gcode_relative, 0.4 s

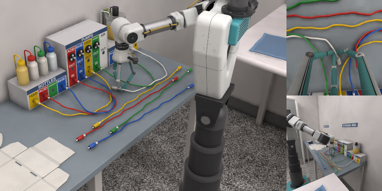R 494 -265 800, -1 0 -100, 72 69 -1, 5, tips 0 -6 201, 10 9 201, -7 3 200. Base. Camera -275 1092 1795, 37 -75 -55, -89 -46 3

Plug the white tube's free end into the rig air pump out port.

G91 G1 X-3.1 Y-1.2 Z15.1 A0.0 B0.0 C0.0 S0.0
M100 (thumb) 0.0 -3.2 -0.4
M100 (index) 1.9 0.2 -0.8
M100 (middle) 5.9 -3.3 -0.9
